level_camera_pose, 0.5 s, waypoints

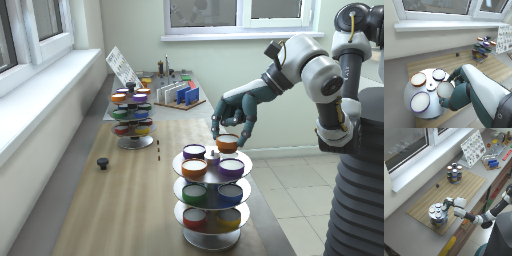R 74 277 657, -29 88 -36, -78 0 62, 29, tips 15 16 124, 15 75 125, 6 45 62, -10 42 56, -22 42 51. Base. Camera 504, 0 36 93, 100 1 0
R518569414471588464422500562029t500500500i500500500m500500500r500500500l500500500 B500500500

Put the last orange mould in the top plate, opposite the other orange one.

R519573414472588462422502562014t501515497i501486498
